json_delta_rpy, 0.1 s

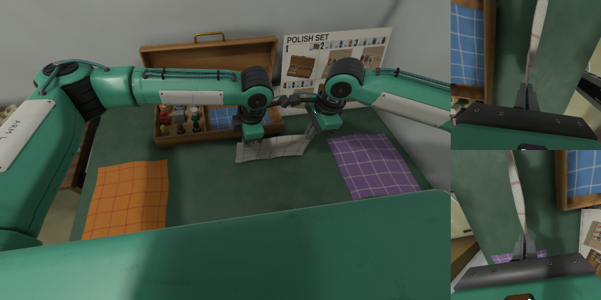R 446 -325 922, 0 0 -100, 100 0 0, 3. L 446 -121 921, 0 1 -100, -100 -1 0, 3. Base. Head -8 58. Camera 123 -12 1414, 52 -7 -85, -14 -99 0

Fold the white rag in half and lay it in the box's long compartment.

{"right": {"position": {"x": 6.3, "y": 8.8, "z": -0.2}, "grip": 0.05}, "left": {"position": {"x": 6.7, "y": 8.7, "z": 0.1}, "grip": 0.05}}
